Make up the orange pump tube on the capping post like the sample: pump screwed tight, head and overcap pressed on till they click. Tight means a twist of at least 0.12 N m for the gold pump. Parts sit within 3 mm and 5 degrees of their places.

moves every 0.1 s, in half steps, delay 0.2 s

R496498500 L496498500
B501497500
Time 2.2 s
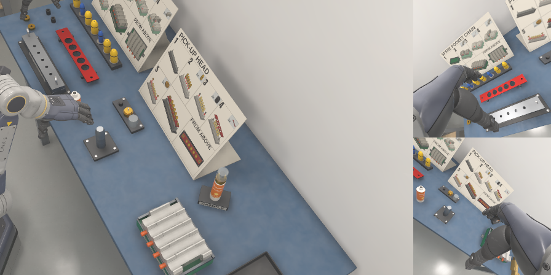C555 R443763431500600500579500562096t515488623i521606624m504606625r487607622l472604602e405777378 L404777549500600500421500438096t515512623i521394624m504394625r487393622l472396602e347790514

B505489500
B510478500
B514467500
L509502495 B517458499
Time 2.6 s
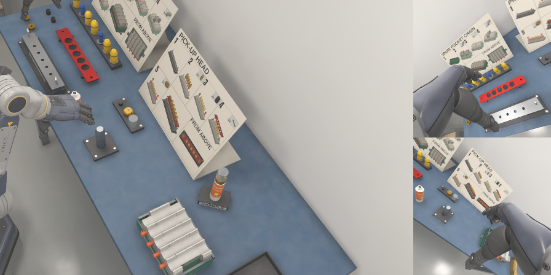C555 R445762430500600500579500562096t515488623i521606624m504606625r487607622l472604602e406777377 L406776548501600500421500438096t515512623i521394624m504394625r487393622l472396602e349790513

B520451499
B522447500
B523446500
B523447499
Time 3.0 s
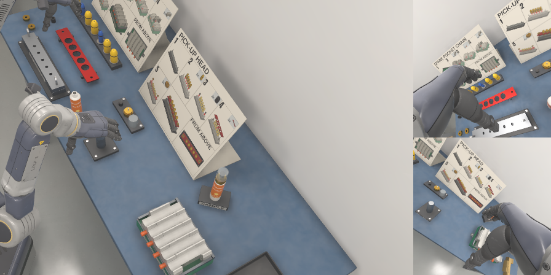C555 R465763419500600500579500562096t515488623i521606624m504606625r487607622l472604602e423777368 L426777537500600500421500438096t515512623i521394624m504394625r487393622l472396602e366790503

B521449499
B519454500
B516461500
B513470499
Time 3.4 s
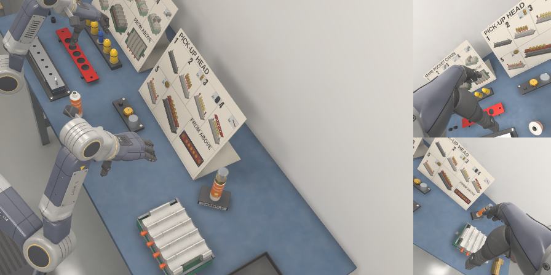C555 R487763406500600500579500561096t515488623i521606624m504606625r487607622l472604602e446777355 L448777524500600500421500438096t515512623i521394624m504394625r487393622l472396602e388790491

B508480500
B504491500
hold
hold
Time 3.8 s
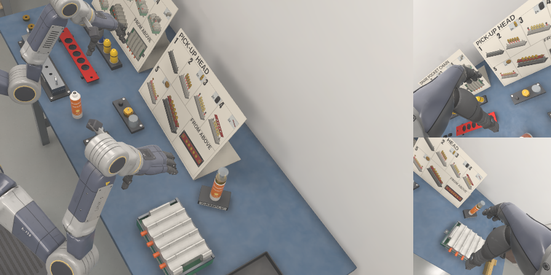C555 R498763399499600500579500561096t515488623i521606624m504606625r487607622l472604602e459777348 L460777518500600500421500438096t515512623i521394624m504394625r487393622l472396602e402790483

hold
hold
hold
hold
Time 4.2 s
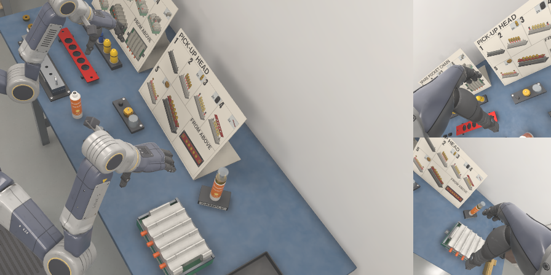C555 R497763400500600500579500561096t515488623i521606624m504606625r487607622l472604602e459777347 L458776519500600500421500438096t515512623i521394624m504394625r487393622l472396602e402790483

hold
hold
R496498502
Li501500500r500505501
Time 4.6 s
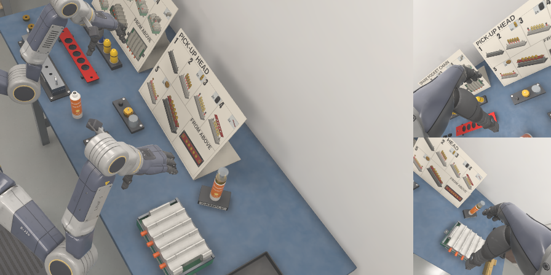C555 R498763400500600500579500561096t515488623i521606624m504606625r487607622l472604602e459777347 L459776518500600500421500439096t515512623i521394624m504394625r487393622l472396602e402790483

Lm501500500r500528499l501515506
Li502500500m502500500r501560478l505546502
Lr502560452l507564478
L496498500r504536447l506548454
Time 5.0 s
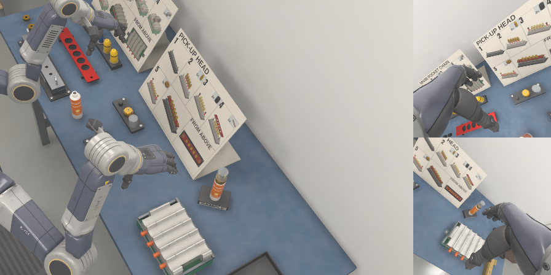C555 R498763400500600500579500561096t515488623i521606624m504606625r487607622l472604602e459777347 L459777518500600500421500438096t515512623i522395624m504394625r487411622l472404606e402790483

Ll503521458
Ll500500478
R496498500 Ll500499493
L492508497t500494501i501510501m500507500r500500499l501499496
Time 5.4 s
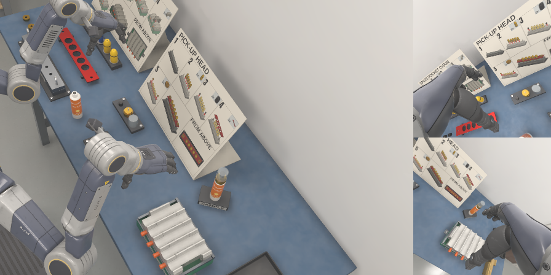C555 R498763400500600500579500561096t515488623i521606624m504606625r487607622l472604602e459777347 L459776518500600500421500438096t515512623i523394624m506394625r490460568l478462564e402790483

L477532492t500488501i501515501m500512500
L461556484500498500500t500488501i500514501m500512500
L450574479t500487500i500511500m500512500
L444584477t500488500i500510500m500512500
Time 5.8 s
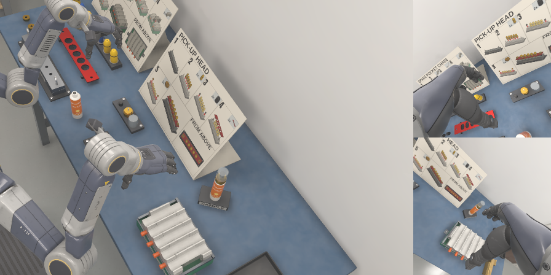C555 R498763400500600500579500561096t515488623i521606624m504606625r487607622l472604602e459777347 L456782517500600500421500438084t515504624i524407626m506402625r490460566l479461560e401793482

L442588477500498500500t500489500i500504500m500511500
L442588475t500494500i500504500m500505500
L444584475t500498500i500501500
L448576479500498502500t500489499i499507499m500505499r500499498l500500499
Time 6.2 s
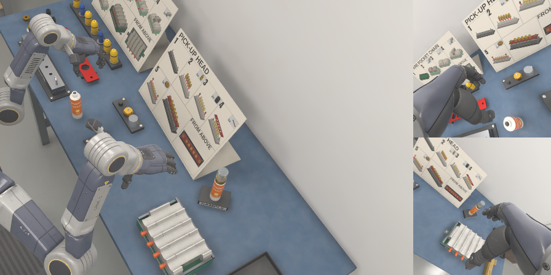C555 R498763400500600500579500561096t515488623i521606624m504606625r487607622l472604602e459777347 L444800511501600501422501437059t515490624i524416626m506416625r490460566l479461559e389811477

L457562484t500499500i500501500m500501500r500499500l500501500
L471544489t501489499i500506499m500507499r500500498l500500499
L484520495t500504500i500498500m500499500r500500501l500500501
hold
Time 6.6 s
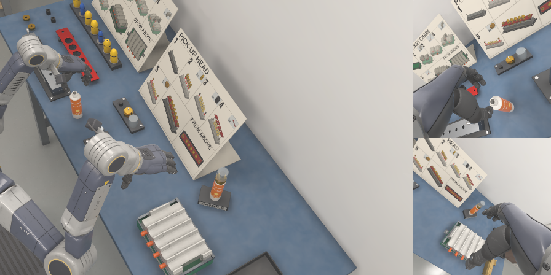C555 R498763400500600500579500561096t515488623i521606624m504606625r487607622l472604602e459777347 L434816507500600501423500436050t515484624i523420625m506419625r490459565l479461559e372825473

hold
hold
hold
hold
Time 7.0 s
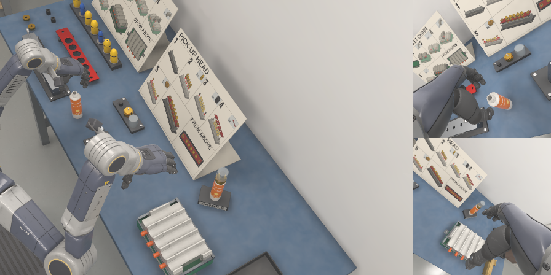C555 R498763400500600500579500561096t515488623i521606624m504606625r487607622l472604602e459777347 L434818507500600500423500436053t515487624i523419625m506419625r490460566l479461560e369827472

L496498500
hold
L496498500
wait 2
L498518500
L498536498
L496544498
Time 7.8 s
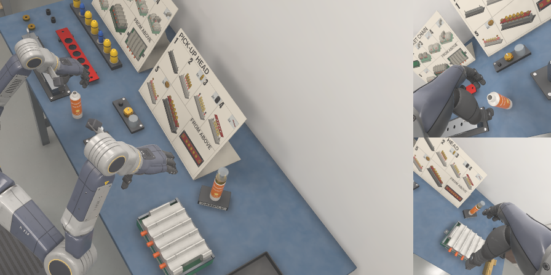C555 R498763400500600500579500561096t515488623i521606624m504606625r487607622l472604602e459777347 L433818507500600501423500436054t515487624i523419625m506419625r490460566l479461560e369827472

L496544500t500495500i500504500m500504500
L498536500i500505500
L498526500t500495500m500504500
Lt500496500i500505500m500504500
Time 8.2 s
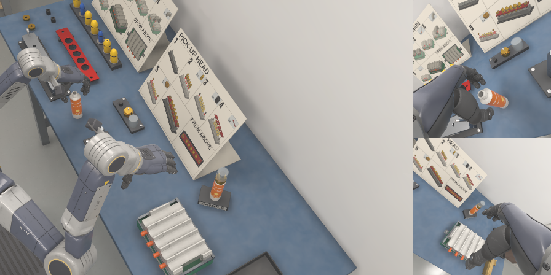C555 R498763400500600500579500561096t515488623i521606624m504606625r487607622l472604602e459777347 L433827506500600500423500436050t515485624i523421625m506420625r490460566l479461560e362830472

L496504502t500497500i500504500m500504500
Lt500497500i500504500m501504500
Lt500497500i500504500m501504500
Lt500497500i500504500m500504500
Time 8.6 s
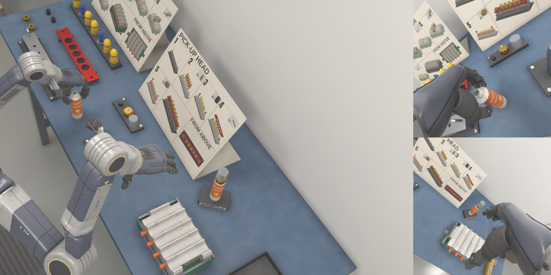C555 R498763400500600500579500561096t515488623i521606624m504606625r487607622l472604602e459777347 L433830506500600500423500436040t515481624i523426625m506426625r490460566l479461560e359831471

L498498500t500497500i500504500m500504500
Lt500497500i500504500m500504500
Lt500496500i500504500m500504500
Lt500501500i500499500m500504500
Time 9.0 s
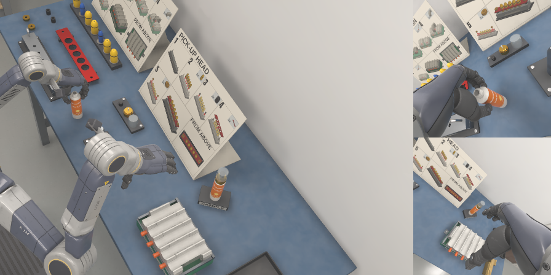C555 R498763400500600500579500561096t515488623i521606624m504606625r487607622l472604602e459777347 L433830506500600500423500436033t515478624i523430625m506430625r490460566l479461560e359831471

Lm500504500
Lm500504500
Lt500494500i500503500m499500500
Lt501487498i500506499m500501499r500500497l501500497
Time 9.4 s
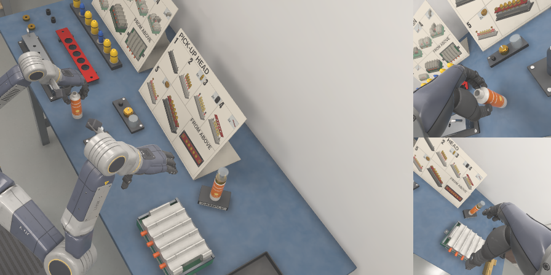C555 R498763400500600500579500561096t515488623i521606624m504606625r487607622l472604602e459777347 L433830506500600500423500436032t515479624i523430625m506434625r490460566l479461560e359831471

hold
Li499506499m500504499r500500497
Lt501489497i499507498m500506498r500500497l501500497
Lt501487497i499508498m500507498r500500497
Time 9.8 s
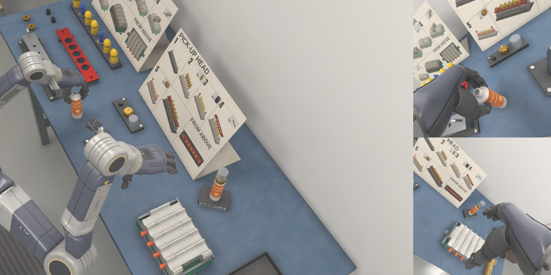C555 R498763400500600500579500561096t515488623i521606624m504606625r487607622l472604602e459777347 L433830506500600500423500436029t515476624i524431625m506434625r490460564l479461558e359831471

hold
Lt501485497i499509499m499507498r500500497l500500498
L498494500l500500498
L500472496
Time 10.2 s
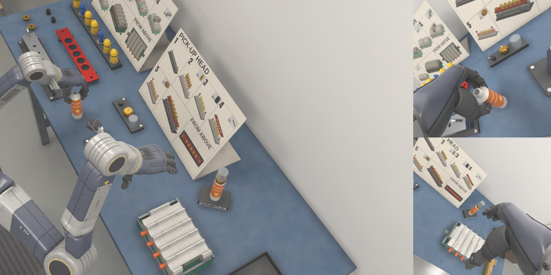C555 R498763400500600500579500561096t515488623i521606624m504606625r487607622l472604602e459777347 L433830506500600500423500436027t515476624i524432625m507435625r490460561l479461555e359831471

L505446492i499508497r500499498l500499498
L514428479
L525418464498500500500
L532414455i499508498r499499499l500499499
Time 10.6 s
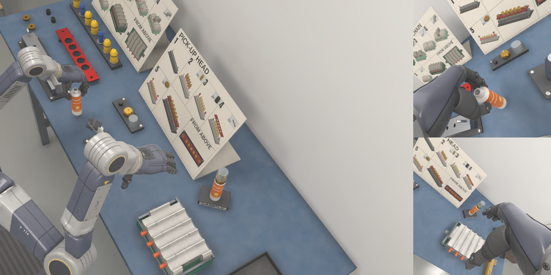C555 R498763400500600500579500561096t515488623i521606624m504606625r487607622l472604602e459777347 L435822505500600500423500436027t515476624i524433626m506435625r491459558l479460552e364829472

L535416451e578446481
L537420449
L539422445r500499499l500499500
L541428441e555438465
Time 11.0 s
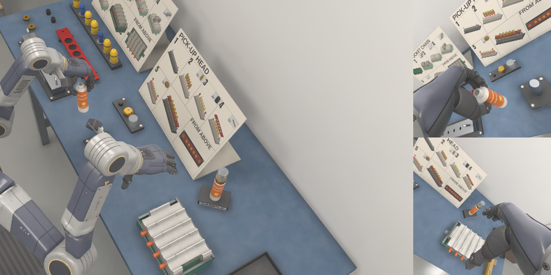C555 R498763400500600500579500561096t515488623i521606624m504606625r487607622l472604602e459777347 L443803494500600500423500436027t515475624i524432625m506435625r490458557l478459551e381819470

L544440440e543442450
L544476440e519464441
L539516445e497492449
L523540466t502483496i499509498m500507497r500499500
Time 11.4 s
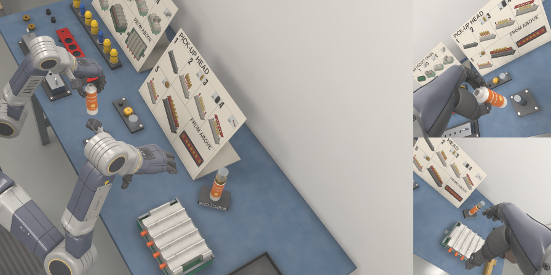C555 R498763400500600500579500561096t515488623i521606624m504606625r487607622l472604602e459777347 L453789481500600500423500436027t515475624i524432625m506435625r490458556l478458551e393805462

L507546489500500498500t502485496i499508498m500506497
L498530500
hold
hold
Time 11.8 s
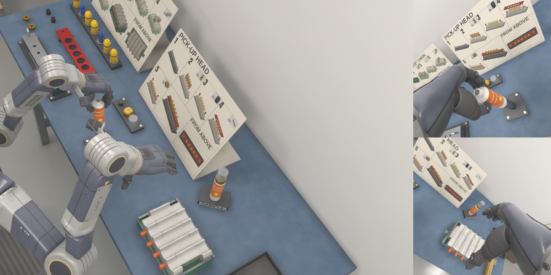C555 R498763400500600500579500561096t515488623i521606624m504606625r487607622l472604602e459777347 L458798475500600500423500436027t515475624i524432625m506435625r490457556l478458551e391807455

hold
L498508500
L498516500
L498520500
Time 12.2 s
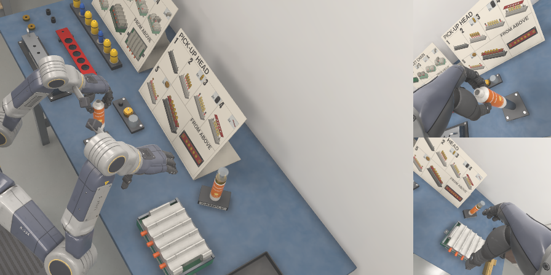C555 R498763400500600500579500561096t515488623i521606624m504606625r487607622l472604602e459777347 L458798475500600500423500436027t515475624i524432625m506435625r490457556l478458551e390808455

L498520500
L498530500
L498542500
L496560500
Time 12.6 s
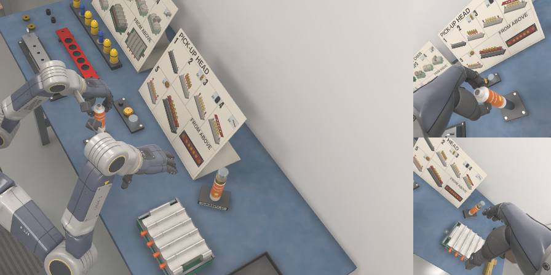C555 R498763400500600500579500561096t515488623i521606624m504606625r487607622l472604602e459777347 L458803475500600500423500436027t515475624i524432625m506435625r490457556l478458551e388810455

L496574500
L498576502t502483496i498510498m500507498
L498566502t502484496i498509498m500506498
L498550500t502482496i499510498m500507498
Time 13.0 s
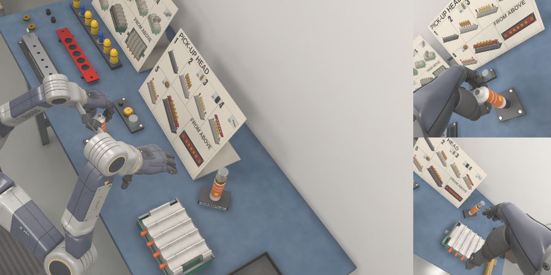C555 R498763400500600500579500561096t515488623i521606624m504606625r487607622l472604602e459777347 L458817475500600500423500436027t515475624i524433625m506435624r490457556l478458551e381817457

L498534500t502480494i499511497m500508497
L498518500t502482495i499510497m500507497
Lt503479494i498510497m500508497
Lt504478494i498511497
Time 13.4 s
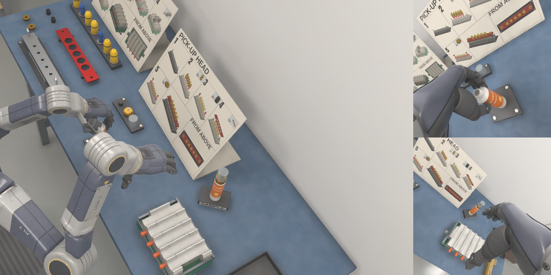C555 R498763400500600500579500561096t515488623i521606624m504606625r487607622l472604602e459777347 L458827475500600500423500436026t514476624i524433625m506435625r490457556l478458551e375822458

hold
R496500504502502500500t500504501i500496501m500496500r500496500l500497502 Lt503484496i499508498m500506498
R487516513514506505500t500512501i500488501m500488500r500488500l500491505e485518487 Lt501494499i500503499m500502499
R478534526525512508500t500511501i500488501m500488500r500488500e467532469 L498496500t500501500i500499500m500499500
R469548537531516509500t500513500i500488500m500488500r500488500l501491504e460554476 L498472500t500502500i500498500m500498500
R462556547533516509500t500512500i500489500m500488500r500488500l501491503e464578501 L500442502t500503500i500497500m500497500
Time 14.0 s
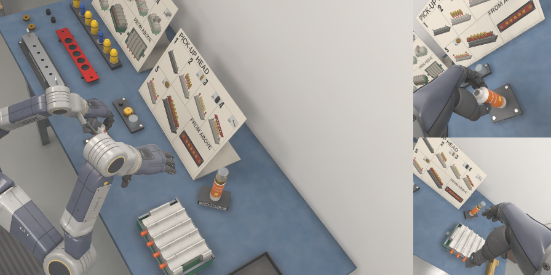C555 R497765401498600505580499560094t515492624i521600626m504602625r488602622l472601604e458779346 L458827475500600500423500436027t514476624i523433625m506435624r490457556l478458551e374822458

R457562550533514511500t500512500i500489500m500488500r500488500l501491502e462592517 L508428521t500504500i500496500m500496500
R457566552531514511500t500507500i500497500m500498500r500494500e453598526 L520438544t501509500i500491500m500489500r500500503l500500502
R457566554531516511500t501521498i500491499m500495499r500496500l500495500e443600533 L534480567t501506499r500502506l501502505
R457566556531516509500t500503500i500498500m500498500e430602542 L541526580t502503500r500501504l500501503
